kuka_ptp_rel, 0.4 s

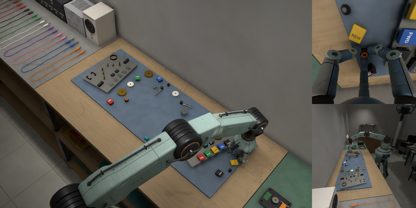R joints 105 73 43 6 65 -66, -195 -674 879, 1 -1 -100, 75 -66 1, 17, tips 0 -15 146, 15 8 146, -14 8 146. Torso joints 310. Base. Camera -419 107 2085, 43 -47 -77, -72 -69 2

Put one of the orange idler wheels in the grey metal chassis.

PTP_REL {A1 -2.71, A2 -8.74, A3 7.73, A4 -0.25, A5 0.77, A6 4.15}
GRIP(1.7)
